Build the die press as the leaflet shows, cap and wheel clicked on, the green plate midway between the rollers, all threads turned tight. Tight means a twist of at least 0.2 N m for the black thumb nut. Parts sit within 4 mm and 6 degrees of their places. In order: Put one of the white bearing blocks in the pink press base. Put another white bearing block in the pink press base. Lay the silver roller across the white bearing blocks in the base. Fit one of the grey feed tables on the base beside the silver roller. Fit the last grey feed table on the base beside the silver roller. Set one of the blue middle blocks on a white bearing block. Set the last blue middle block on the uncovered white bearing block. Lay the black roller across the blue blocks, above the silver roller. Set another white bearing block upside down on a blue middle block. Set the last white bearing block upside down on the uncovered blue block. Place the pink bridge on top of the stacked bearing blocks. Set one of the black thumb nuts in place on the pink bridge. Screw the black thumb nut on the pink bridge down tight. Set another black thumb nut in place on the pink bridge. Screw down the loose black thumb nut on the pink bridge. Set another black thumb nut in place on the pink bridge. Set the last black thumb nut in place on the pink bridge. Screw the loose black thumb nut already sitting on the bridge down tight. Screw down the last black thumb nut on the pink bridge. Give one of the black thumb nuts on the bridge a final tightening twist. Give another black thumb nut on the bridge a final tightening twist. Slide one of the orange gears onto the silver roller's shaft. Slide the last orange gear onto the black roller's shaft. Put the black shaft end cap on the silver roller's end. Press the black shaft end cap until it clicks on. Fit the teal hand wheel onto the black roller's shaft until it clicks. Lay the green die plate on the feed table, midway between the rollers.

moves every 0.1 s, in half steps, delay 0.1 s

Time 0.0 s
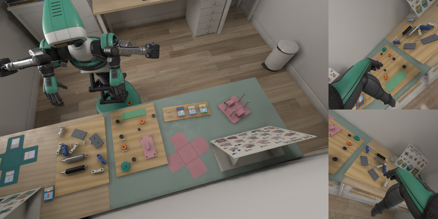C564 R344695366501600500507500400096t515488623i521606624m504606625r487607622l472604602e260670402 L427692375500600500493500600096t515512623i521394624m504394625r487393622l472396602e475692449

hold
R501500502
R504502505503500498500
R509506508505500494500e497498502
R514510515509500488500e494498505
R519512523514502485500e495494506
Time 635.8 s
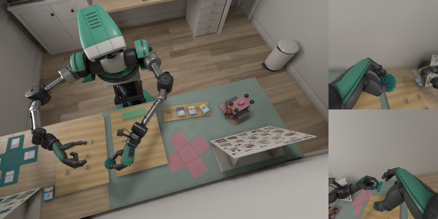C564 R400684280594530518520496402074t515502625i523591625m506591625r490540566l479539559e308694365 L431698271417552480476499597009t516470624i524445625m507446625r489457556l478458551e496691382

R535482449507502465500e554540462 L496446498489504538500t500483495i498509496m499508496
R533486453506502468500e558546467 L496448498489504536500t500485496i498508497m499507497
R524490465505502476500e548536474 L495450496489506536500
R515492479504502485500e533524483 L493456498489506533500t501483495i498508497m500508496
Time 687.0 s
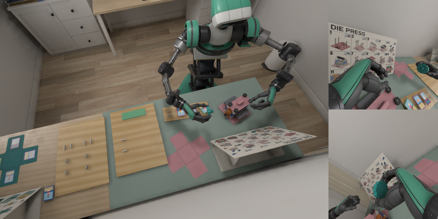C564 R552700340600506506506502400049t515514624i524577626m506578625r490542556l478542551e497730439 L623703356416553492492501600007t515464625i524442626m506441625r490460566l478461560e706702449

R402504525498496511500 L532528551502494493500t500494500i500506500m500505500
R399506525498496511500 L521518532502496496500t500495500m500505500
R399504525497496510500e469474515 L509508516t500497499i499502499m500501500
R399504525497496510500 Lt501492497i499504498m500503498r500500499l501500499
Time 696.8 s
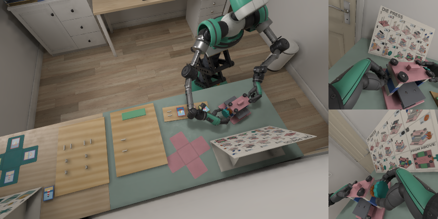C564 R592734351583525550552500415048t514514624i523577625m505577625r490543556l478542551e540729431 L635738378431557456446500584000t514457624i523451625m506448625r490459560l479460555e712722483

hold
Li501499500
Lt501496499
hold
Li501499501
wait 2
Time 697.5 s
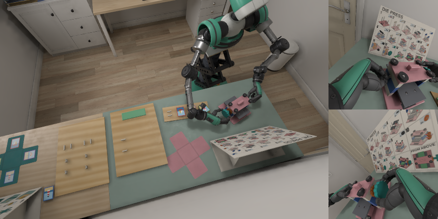C564 R592734351583525550552500415048t513514624i523577625m505578625r490543556l478542551e540729431 L635738378431558456446500584000t514458624i523451624m506448625r490459560l479460555e712722483

R514500509 Lt500496498
R516500511 L476496501
R518502511 L473496500
R521502512 L470496500i501498501
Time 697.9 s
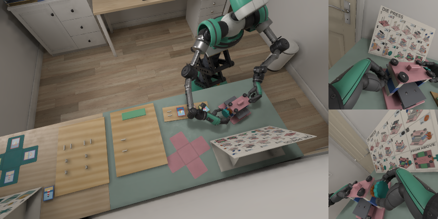C564 R592734351583525550552499414048t513514624i523577625m505578625r490543556l478542551e539729431 L636738378431558456446499584000t514458624i523452624m506448625r490459560l479460555e712722483

R521502512 L468496501500506503500t501496499
R522500513 Li502497501
Re493504508
Li502496501
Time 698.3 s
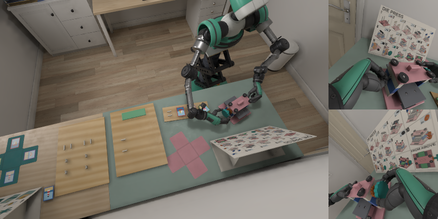C564 R592734351583525550552500414048t512514624i523576625m505577625r490543556l478542551e539729431 L636738378431557456446499584000t513459624i523453624m506448625r490459560l479460555e711722483

L467496502t500496498
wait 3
R521502512t507545485i499476494m501477493 L470496503
R518502511t506541488i499479495m501480494 L472496503t500497499
R517500510t506538490i499481496m501481495 L475496503
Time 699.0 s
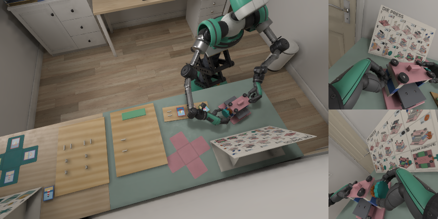C564 R592734351583525550552500414048t512514624i523576625m505577625r490543556l478542551e539728431 L636738378431557456446499584000t513459623i523453624m506448625r490459560l479460555e711722483

R513500508t505535491i498482496m500483495 L481498504
R509500506t505534492i498483497m500483496 L486498505
R505500504500498500500t505533493m500484496 L491498504
R501500502t505532493i499484497 L498498504t500497499
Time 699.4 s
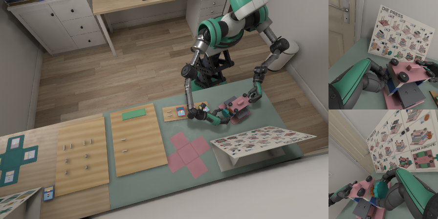C564 R592734351583525550552500415048t512513624i524576625m505578625r490543556l478542551e539728431 L636738378430557457447499585000t513458623i524451624m506448625r490459560l479460555e712722483

R500500500t504531493m500485496 L502496506
R496500498i499485497 L508494507e511490504
R493498498t503530493 L512494506i500501500
R493498498t502530494 L511496504
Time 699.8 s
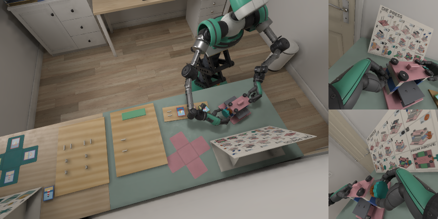C564 R592734351582525551553500415049t514513624i524576625m506578625r490543556l478542551e540727430 L636738379429557458448499585000t514458623i525449625m506448625r490459560l479460555e713721484

R495500496 L505498504
R496500498 Li499501499
Lt499497499
Li499501500
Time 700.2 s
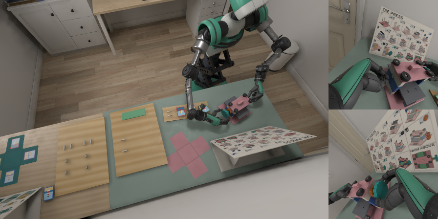C564 R591734351582525551553500415049t514513624i524576625m506577625r490543556l478542551e541727430 L638737380429557458448499585000t514458623i525450625m506448625r490459560l479460555e714721485

hold
hold
R498498501 Li499502499
R501498502
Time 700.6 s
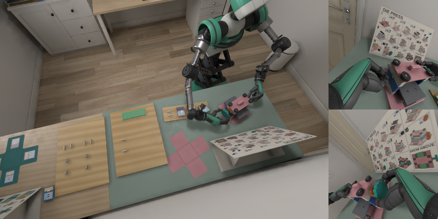C564 R591734351582525551553500415049t514513624i524576625m506577625r490543556l478542551e541727430 L638737380429557458448499585000t514458623i524450626m506448625r490459560l479460555e714721485

hold
Rt501523496i499489498m500490497
Rt500508500i499496500m500496500
Rt500499500i500501500m500501500
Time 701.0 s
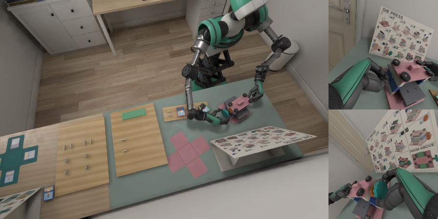C564 R591734351582525551553500415049t513513624i524576625m506577625r490543556l478542551e540727430 L638737380429557458448499585000t514458623i524450625m506448625r490459560l479460555e714721485

Ri500501500m500501500
Rt501499500i500502500m500502500
Rt500498500i500502500m500502500
Rt501495500i500506500m500506500r500499501l500499501
Rt501492500i500511500m500510500r500499502l500499504
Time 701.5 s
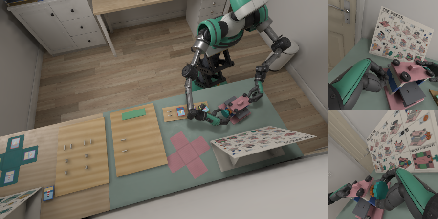C564 R591734351582525551553500415054t513510624i524578626m506580625r490543556l478542551e540727430 L638737380429557458448499585000t514458623i524450625m506448625r490459560l479460555e714721485

Rt501495500m500508500r500498506l500499503
Rt501498500r500499504l501499506
Rr500497504l501499504
Ri499500500r500498503l501499504 Lt499496500
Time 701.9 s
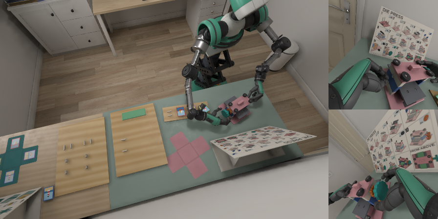C564 R591734351582525551553500415070t514504624i524589626m506589625r490541561l478540555e540727430 L638737380429557458448499585000t514458623i524450625m506448625r490459560l479460555e714721485

Rr500499503l500500502
hold
Rl500500501
Rr500501501
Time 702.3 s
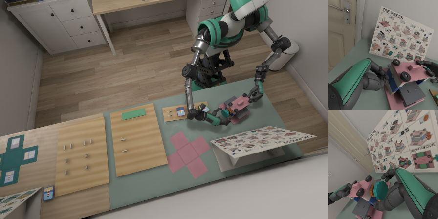C564 R591734351582525551553500415070t515504624i523589626m506589625r490539564l478539559e540727430 L638737380429557458448499585000t513457624i524450625m506447625r490459560l479460555e714721485

Rr500501501
Rr500501501
Rr500500501
L501498502
R500492500 L505492504
R498482501t500502500i500499500m501499500 L513484508
R491464504498502504500t501506500i500498500m500497500l500500499 L527472520500500497500
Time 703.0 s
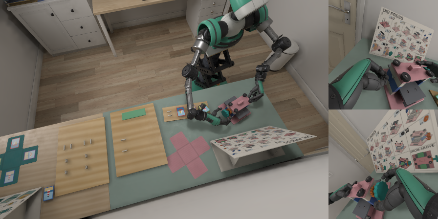C564 R591733351582525551553500415070t515504624i523589626m506589625r490540566l479539560e540727430 L638736381429557458448499585000t513457624i524450625m506447625r490459560l479460555e715720485

R479448508496502508500t500502500i500499500m500499500l501500500 L542464533502500493500
R457436517493504518500t500506500i500497500m500496500l500500499 L557460547504502489500t500498498e550464538
R438430524489506526500t500498500i501500500m500501500l501500500 L567464557508504487500e557458547
R423432527485506531500m500501500 L572464564509504486500e556456556
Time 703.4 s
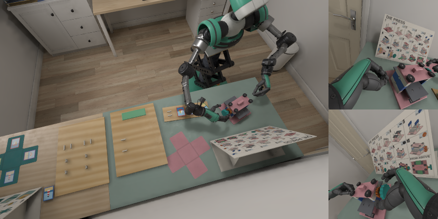C564 R585722353581535548551502414063t515509624i523587626m506586625r490540566l479539559e534724432 L649729388433562459448500586000t513457624i524450625m506447625r490459560l479460555e722716491

R419440528485508534500i500501500 L573466565509504486500e551458562
R419452528486508535500 L576464566508504484500e546460565
R418468531488508534500 L576466566510504483500e541464569
R420484529487506532500 L575468564510504483500e536466568
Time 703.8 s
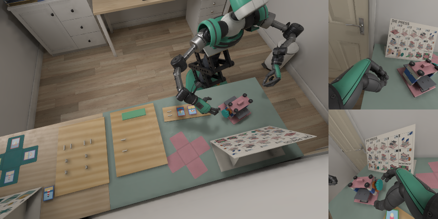C564 R569712358573556539545504411067t515506624i524587626m506588625r490540566l479539559e520714439 L663723401438570464450501587000t514457623i524450625m506448625r490459560l479460555e734707504

R421492528487506532500 L572468561509504486500e530468570
R433498524489506528500e459454545 L562474554508502487500
R450492520489504523500e480490527 L551476545506502488500t499497499
R457500517493502520500 L546482538507502490500
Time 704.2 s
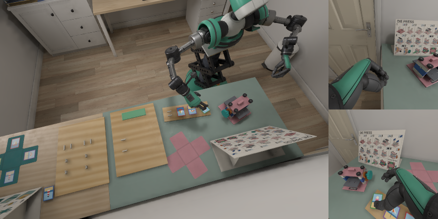C564 R551710364557577528539505408067t515506624i524587626m506588625r490540566l479539559e509703449 L679717416447579470451501587000t514457623i524450625m506448625r490459560l479460555e740701518

R449498518491504522500 L550476540507502490500
R433498524489506528500 L561472552508504487500
R423498530485508534500 L572468564509504486500
R421496531486508535500 L576466568509504486500
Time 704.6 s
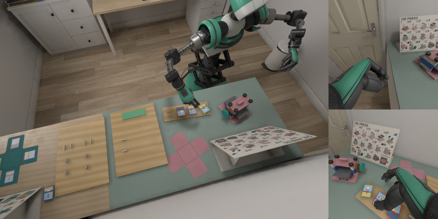C564 R538710368543588519534504406067t515506624i524587626m506588625r490540566l479539559e509710452 L691712426454585475453501588000t513457623i524450625m506448625r490459560l479460555e742698529

R420498529486508535500 L576466566508502484500
R421500528486506535500 L575468564510502483500t500496500
R423500527486506535500 L574470562511504484500
R426498528488506534500 L570470560509504486500
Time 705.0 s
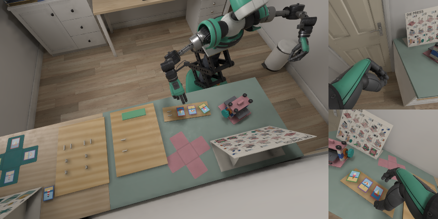C564 R522710373523597508528502404067t515506624i524587626m506588625r490540566l479539559e508717455 L706706439463591480454501589000t513457623i524450625m506448625r490459560l479460555e743695543

R438500524490506530500 L559474553508502487500
R455502516494504522500 L543480538506502491500
R473500507495502514500 L524488519504502495500
R490500503 L510496507502500496500
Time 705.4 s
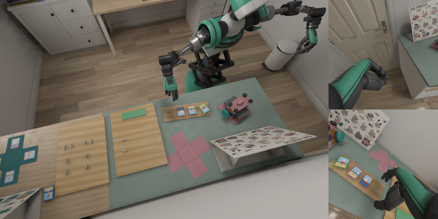C564 R508710378503600500523499403067t515506624i524587626m506588625r490540566l479539559e508721458 L719701450471595486456500590000t513457624i524450625m506447625r490459560l479460555e742694552

hold
R500500500
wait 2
B500499500
B499493500
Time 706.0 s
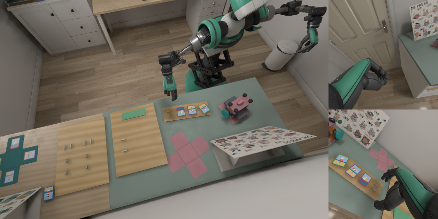C564 R506710378500600499523499403067t515506624i524587626m506588625r490540566l479539559e508722459 L720700451472595487456500590000t513457624i524450625m506447625r490459560l479460555e741693553

B497485500
B495477500
B493470500
B492463501
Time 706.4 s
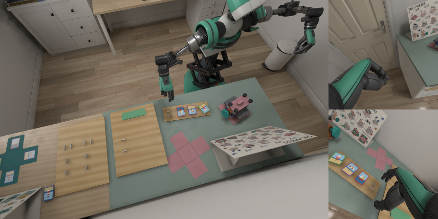C564 R500710376500600499523499403067t515506624i524587626m506588625r490540566l479539559e503722457 L713700449472595487456500590000t513457624i524450625m506447625r490459560l479460555e736693551

B491458501
B490454501
B489451500
B489449500
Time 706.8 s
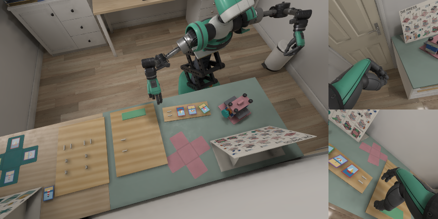C564 R481710371500600499524499403067t515506624i524587626m506588625r490540566l479539559e485722453 L695700445472595487456500590000t513457624i524450625m506447625r490459560l479460555e718693548

B489448500
B489449501
B490452501
B491457501
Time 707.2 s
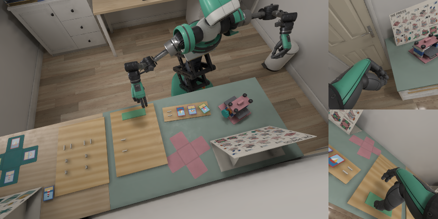C564 R459711366500600499524499403067t515506624i524587626m506588625r490540566l479539559e463722447 L672700440472595487456500590000t513457624i524450625m506447625r490459560l479460555e696693542

B492462500
B493467500
B494474500
B496482501
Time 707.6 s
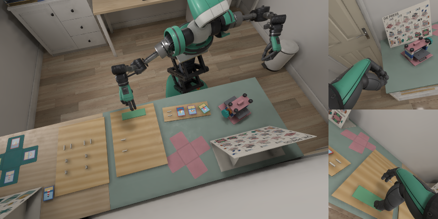C564 R443711362500600499524499403067t515506624i524587626m506588625r490540566l479539559e447722443 L657700436473595487456500590000t513457624i524450625m506447625r490459560l479460555e679693538

B498490500
hold
hold
hold
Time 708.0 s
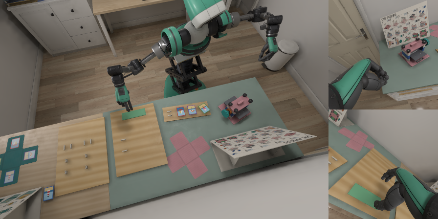C564 R440710361500600499524499403067t515506624i524587626m506588625r490540566l479539559e441722441 L653700435472595487456500590000t513457624i524450625m506447625r490459560l479460555e674693537

hold
hold
hold
hold
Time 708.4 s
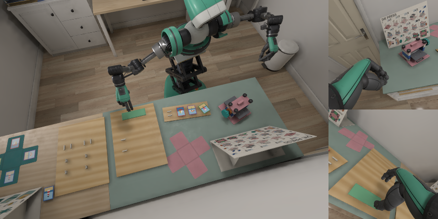C564 R440710361500600499524499403067t515506624i524587626m506588625r490540566l479539559e442722441 L653700435472595487456500590000t513457624i524450625m506447625r490459560l479460555e674693537

hold
R500516500
R500538500
R500564500
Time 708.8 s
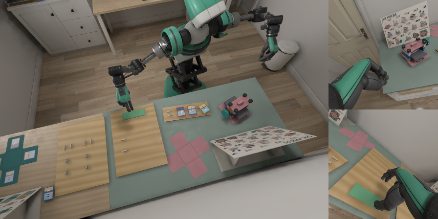C564 R440713361500600499524499403067t515506624i524587626m506588625r490540566l479539559e442722442 L653700435472595487456500590000t513457624i524450625m506447625r490459560l479460555e674693537

R500582500
R501586502
R501576502
R500552500
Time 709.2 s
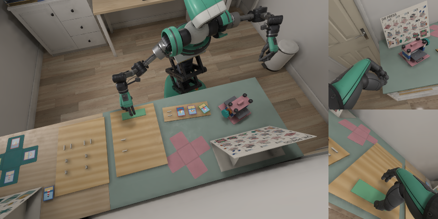C564 R440730361500600499524499403067t515506624i524587626m506588625r490540566l479539559e445733446 L653700435472595487456500590000t513457624i524450625m506447625r490459560l479460555e674694537

R500530500
R500512500
R500504500
hold
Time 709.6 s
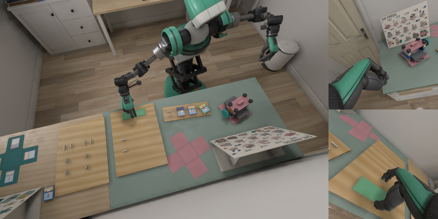C564 R440736361500600499524499403067t515506624i524587626m506588625r490540566l479539559e447737449 L653700435472595487456500590000t513457624i524450625m506447625r490459560l479460555e674693537

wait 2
R500508500
R500522500
R499538498
R499546498
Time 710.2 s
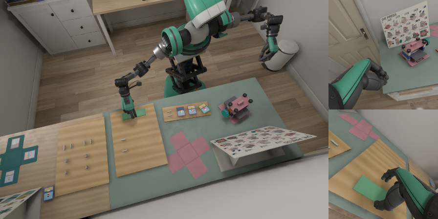C564 R440739361500600499524499403067t515506624i524587626m506588625r490540566l479539559e447739450 L653700435472595487456500590000t513457624i524450625m506447625r490459560l479460555e674693537

R499544498500502503500
R502534499
R502522499
R500512500
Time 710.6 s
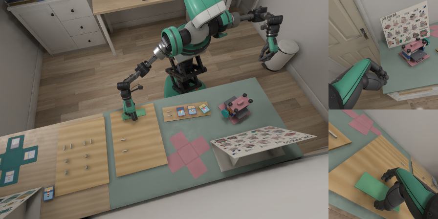C564 R440748360499600499523499403067t515506624i524587626m506588625r490540566l479539559e449742452 L653700435472595487456500590000t513457624i524450625m506447625r490459560l479460555e674693537

hold
hold
hold
R498502501500500497500t500505500i500496500m500495500
R498498501
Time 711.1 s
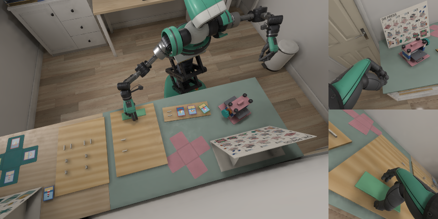C564 R440748360499600499523499403067t515506624i524587626m506588625r490540566l479539559e449743453 L653700435472595486456500590000t513457624i524450625m506447625r490459560l479460555e674693537

R500498500500500497500t500505500i500496500
Rt500505500i500495500m500495500
Rt500504500i500495500m500496500
Rt500501500i500499500m500499500
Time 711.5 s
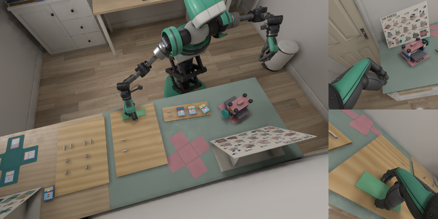C564 R440748360500600499523499403057t515511624i524583626m506583625r490540566l479539559e449743452 L653700435472595487456500590000t513457624i524450625m506447625r490459560l479460555e674694537

R498500501500494500500t501515498i500493499m500493498r500501499l500500499
R498500504500488500500t502527495i499488498m500488497r500500497l500500497
R498498507500478500500t502527495i499487498m500487497
R497500510500468500500t500521496i499487498m500489498r500500497
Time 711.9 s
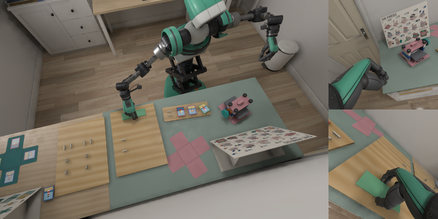C564 R440747361500600499527499404048t516516624i524579625m506578624r490540565l479539558e449742452 L653700435472595487456500590000t513457624i524450625m506447625r490459560l479460555e674693537

R496506511500464500500t500512498i500493500m500492499r500500497l500500498
R494506512500462500500t500507499i500496500m500494499l501500498
R494506512500460500500t499504500i500498500m500496500r500500497l501501498
R494506512500460500500t498502500i500499500m500498500r500500497l500501498
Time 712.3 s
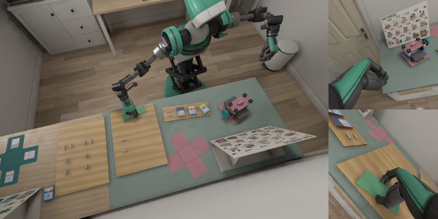C564 R439747363500600499553499415041t518520624i523575625m506576625r491540561l479539555e448740451 L653700435472595486456500590000t513457624i524450625m506447625r490459560l479460555e674693537

R494506512502460499500t498500500r499501498
R494506512502460499500t497499500i501500500m500499500 Lt500497498
R496506511500460500500t497498500i500501500r499502501l500500501
R494506512500460500500m500501500r500501502l500500502e484470495
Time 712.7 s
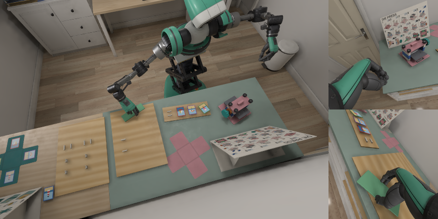C564 R438747366501600499575499434042t518519624i523576625m506576625r490540559l479540553e446736448 L653700435472595486456500590000t514457624i524450625m506447625r490459560l479460555e674693537

R494506512500460500500t498498500r500500503e477460499
R494506512500460500500t498498500l501499502e477456499
R494506512502460499500i501500500r500500502l501499502e481458494
R492506513503460500500t498498500r500500502e484456492
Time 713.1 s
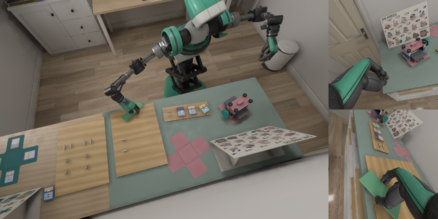C564 R437747367501600499589498455044t517518624i523578625m506577625r490541561l478540555e442728447 L653700435472595486456500590000t514457623i524450625m506447625r490459560l479460555e674693537

R493506510501462502500r500500502e486456491 Lt499497499
R493506510500462500500l500500501
R493506510500462500500r500500501
R493506510500464500500l500500501e496468485
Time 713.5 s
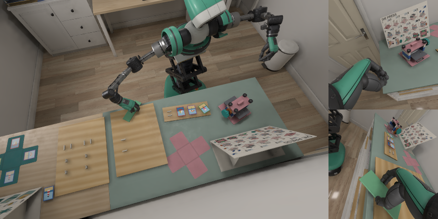C564 R436747370501600499599499485045t516518624i523578625m506577625r490541564l479539557e439719445 L653700435472595486456500590000t513457623i524450625m506447625r490459560l479460555e674693537

R493506508502474499500e496468491
R496506505502482499500t499498500r500500501e498478494
Rt499496500i500502500m500503500
R498506501501496502500t499492500i500506500m500507500r500500501l500500501
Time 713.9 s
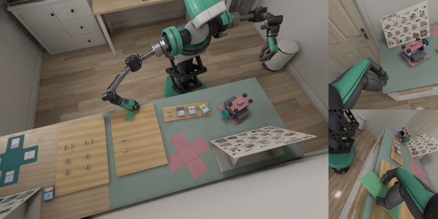C564 R436747371502600500600498503045t516517624i524578625m506577625r490541564l479539558e438713442 L653700435472595486456500590000t513457623i524450625m506447625r490459560l479460555e674694537

Rt499489501i500509500m500510500r500500502
Rt500490500i500509500l500500501
Rt500494500i500508500
Rt500498500i500503500
